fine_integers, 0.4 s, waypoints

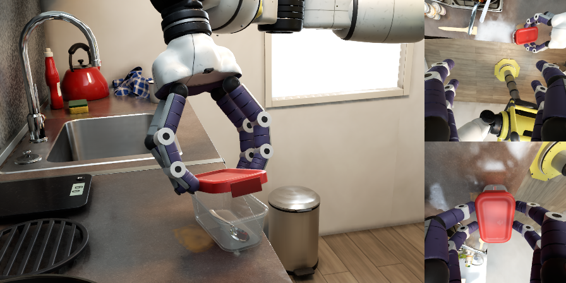R 678 253 94, -19 36 -91, -89 -46 0, 91, tips 29 -58 234, 29 58 234, -29 58 234, -29 -58 234. L 507 445 476, 0 0 -100, 30 -95 0, 202, tips 29 117 235, 29 -117 234, -29 -117 234, -29 117 234. Camera 632 952 384, 7 -95 -31, -100 -6 -5
67769,25288,9394,-24604,14929,5241,9114,2948,-5825,23423,2948,5849,23416,-2948,5849,23420,-2948,-5830,23419,50719,44526,47643,-31045,-4749,-1,20170,2948,11687,23452,2948,-11690,23448,-2948,-11690,23448,-2948,11690,23448

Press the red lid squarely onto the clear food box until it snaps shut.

67284,26157,8209,-25709,15580,2938,7617,2948,-3763,23059,2948,2795,22836,-2948,2792,22837,-2948,-2769,22836,50699,44532,47651,-31054,-4750,-4,20170,2948,11688,23451,2948,-11691,23447,-2948,-11690,23447,-2948,11691,23447
